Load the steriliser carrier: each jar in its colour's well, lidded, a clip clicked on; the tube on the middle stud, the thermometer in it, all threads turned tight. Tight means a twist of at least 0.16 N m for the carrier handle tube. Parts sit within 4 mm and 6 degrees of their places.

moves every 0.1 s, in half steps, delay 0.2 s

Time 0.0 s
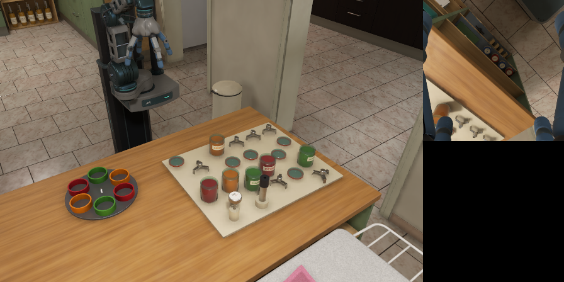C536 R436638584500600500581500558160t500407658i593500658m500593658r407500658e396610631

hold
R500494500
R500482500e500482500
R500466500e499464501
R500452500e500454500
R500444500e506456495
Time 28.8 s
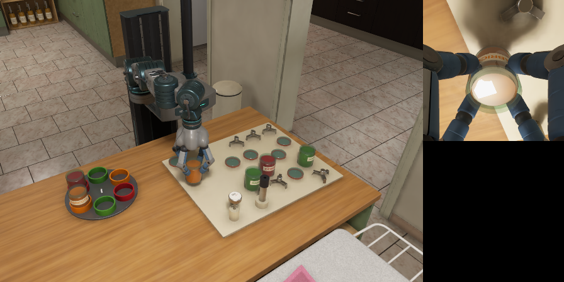C536 R483688474500600499586499448051t500465656i535500656m500535657r465500657e444632529

R385492514500504500500
R385492514500504500500
R385494514503504500500
R386494516503504500500
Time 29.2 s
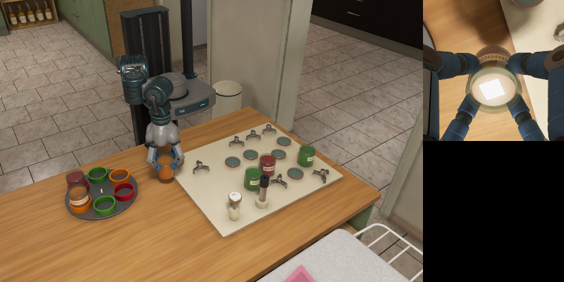C536 R460686477500600499584500446051t500465656i535500656m500535657r465500657e429630535

R389496513501504501500
R391498514500504500500
R408502512500504500500
R432508509
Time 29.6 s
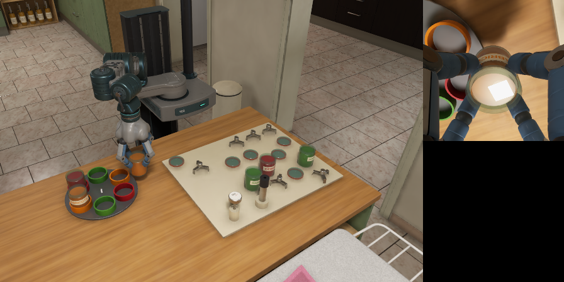C536 R433685480500600500582500443051t500465656i535500656m500535657r465500657e415629540

R462508506
R483506502
hold
hold
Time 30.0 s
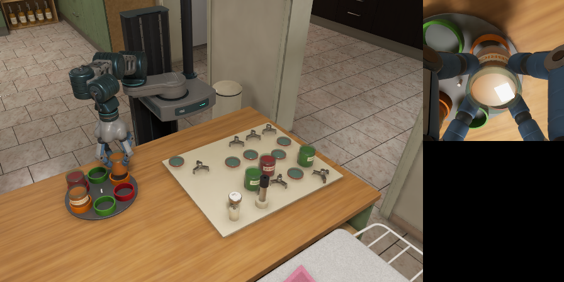C536 R418686482500600500581500442051t500465656i535500656m500535657r465500657e407630543

hold
hold
R501508499
R501518499
R501526501
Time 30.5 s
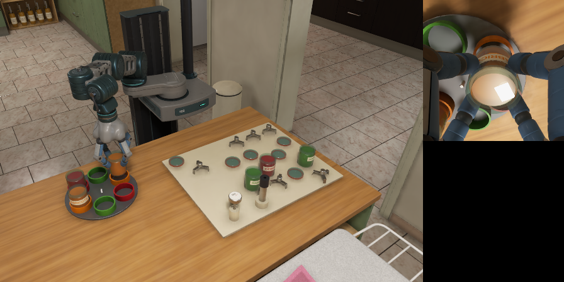C536 R417687482500600500581500442051t500465656i535500656m500535657r465500657e406631543

R501528501
R500526500
R500524500
R501518501
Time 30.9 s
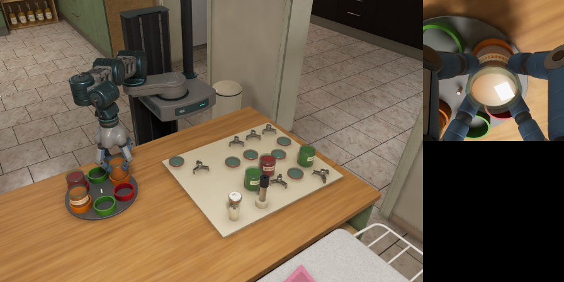C536 R417692482500600500581500442051t500465656i535500656m500535657r465500657e406636542

R501512501t500516494i475500489m500473488r526500488
Rt500505498i491500497m500491497r509500497
Rt500499500i501500500m500501500r499500500
Rt500497500i503500500m500503500r497500500
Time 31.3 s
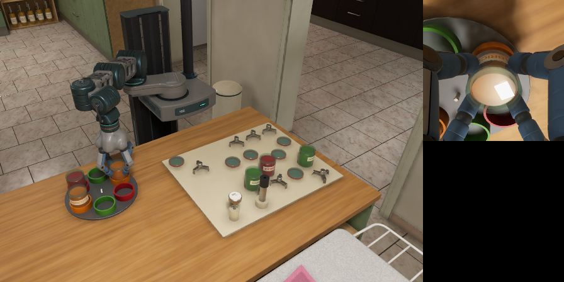C536 R418696482500600500581500441051t500465656i535500656m500535657r465500657e406640542

R500502500t500496500i504500500m500504500r496500500
hold
R500500500m500503500r497500500
Rt500498500i503500500m500503500r497500500
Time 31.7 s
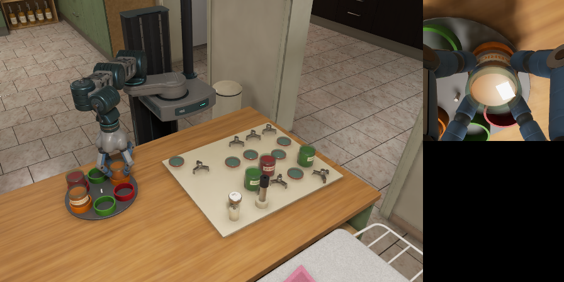C536 R418696482500600500581500442059t500461656i539500656m500539657r461500657e406640542

Rt500498501i503500501
Rt500498501
Rt500498501m500501500r499500500
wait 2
R500484500
R500462500t500497500i503500500m500503500r497500500
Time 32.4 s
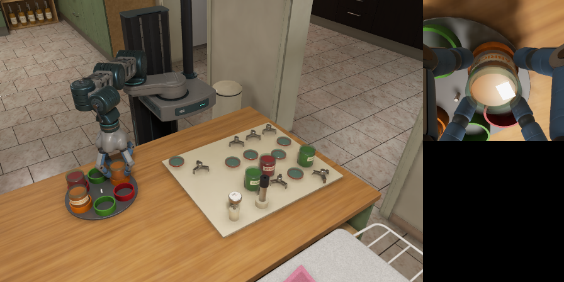C536 R418696482500600500581500442066t500457657i543500657m500543657r458500657e406640542

R504436499
R516426499
R551446496500496500500
R589476493501490501500
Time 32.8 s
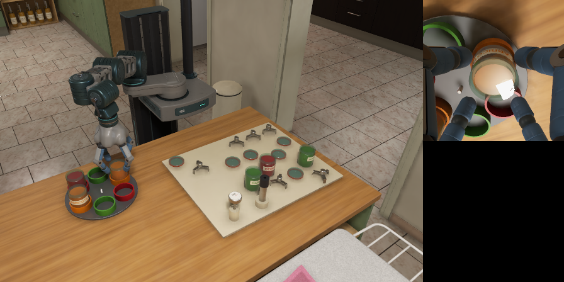C536 R418689482500600500581500441070t500455657i544500657m500544657r456500657e406633542

R611494490501488501500
R612500491500488500500
R608500493500488500500
R609500491500488500500
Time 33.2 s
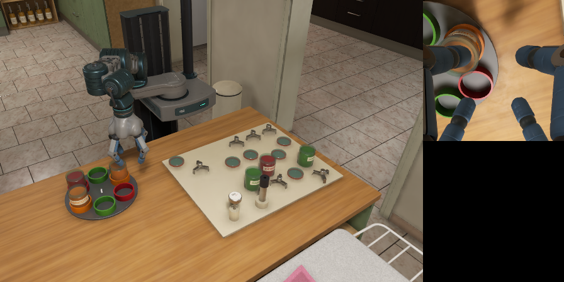C536 R430682481500600500584500445072t500454657i545500657m500545657r455500657e416626540

R611500490500488500500
R609498491499490499500
R609498491499490499500
R609498491500488500500
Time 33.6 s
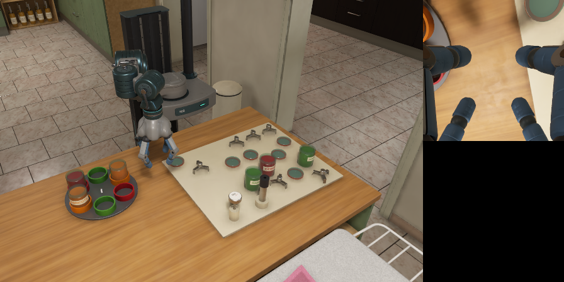C536 R453682479499600500588501452072t500454657i546500657m500545657r455500657e429626536

R611500493500488500500
R609500491499488499500
R609498491499488499500
R609498491499488501500
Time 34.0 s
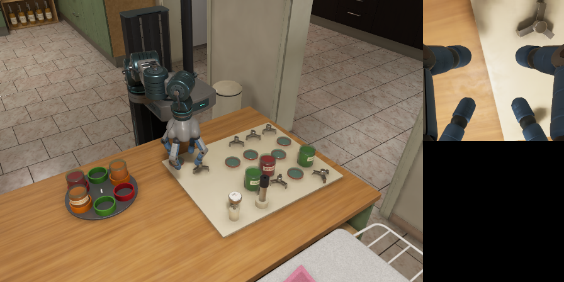C536 R479682477500600501592501461072t500454657i546500657m500545657r455500657e443625531

R612498491499488501500
R609500491497488500500
R609498491499488499500
R608498490499490499500
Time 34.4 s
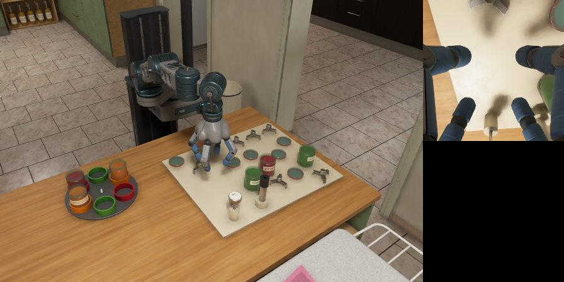C536 R502682475499600501595501469072t500454657i546500657m500545657r455500657e460625526

R608498490497490500500
R598502491497488500500
R568510494
R537518496
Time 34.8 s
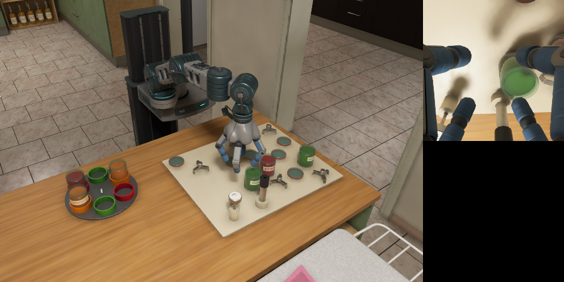C536 R524682473500600501597500476072t500454657i546500657m500545657r455500657e480624525

R512514495
hold
hold
hold
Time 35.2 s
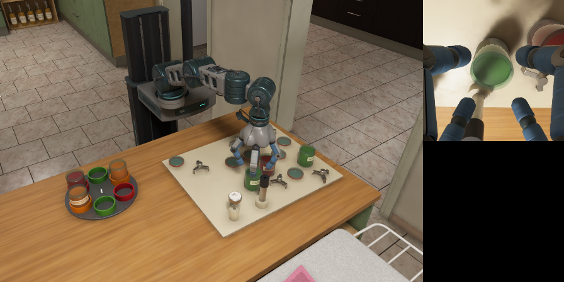C536 R534684473500600500598500479072t500454657i546500657m500545657r455500657e488628524

R499500499
hold
R500502500
R499518499
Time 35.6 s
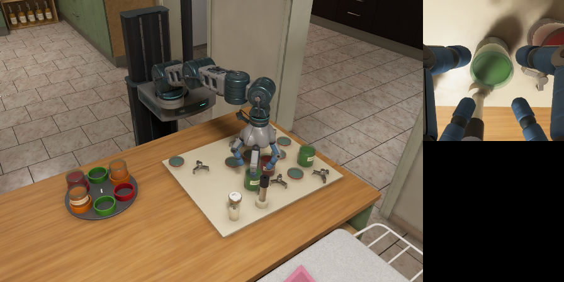C536 R534684473500600500598500479072t500454657i546500657m500545657r455500657e488628524

R497536500
R497546500
R499544499t500506500i494500500m500494500r505500500
R500534500t500512500i488500500m500488500r511500500
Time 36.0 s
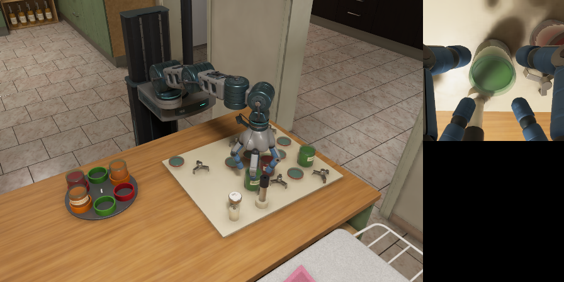C536 R534688472500600500598500479072t500454657i546500657m500545657r455500657e487632523

R500520500t500512500i488500500r511500500
Rt500501500i498500500m500499500r501500500
R500502500t500505498i491500497m500491497r509500497
Rt500515494i477500490m500476490r523500491
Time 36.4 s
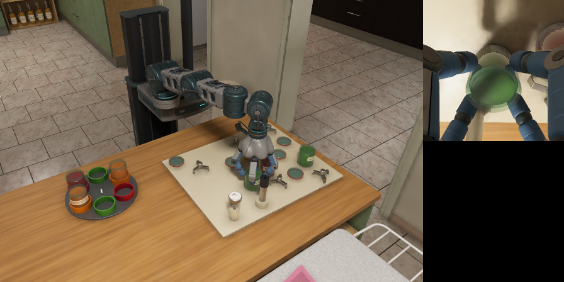C536 R534695472500600500598500479054t500464658i537500658m500537658r463500657e486639522

Rt500523490i465500483m500465483r534500484
Ri467500484m500467484
R500494500
R500482500
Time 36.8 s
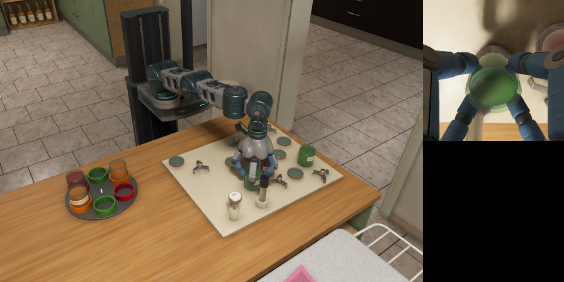C536 R534695472500600500598500479051t500465656i535500657m500535656r465500656e486639522

R483470502
R453462505
R419464507500498500500
R398470508500492500500
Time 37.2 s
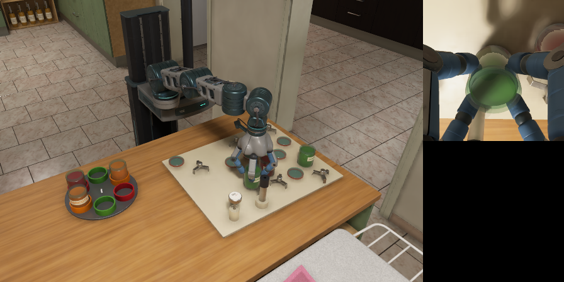C536 R533693472500600500598500480051t500465656i535500657m500535656r465500656e486636522

R392476510501488501500
R389480510503486500500
R389482510503486500500
R388482512501488499500
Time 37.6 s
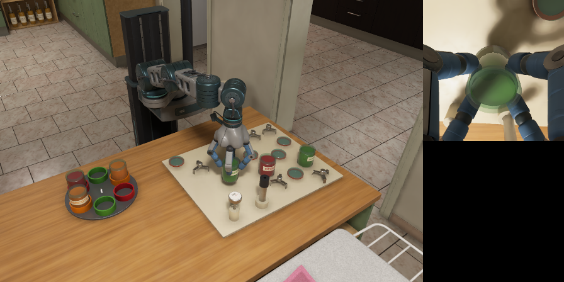C536 R511686474500600499599500485051t500465656i535500657m500535656r465500656e470631524

R389482510501488499500
R388484512501488501500
R388484509501486501500
R389482510503486500500
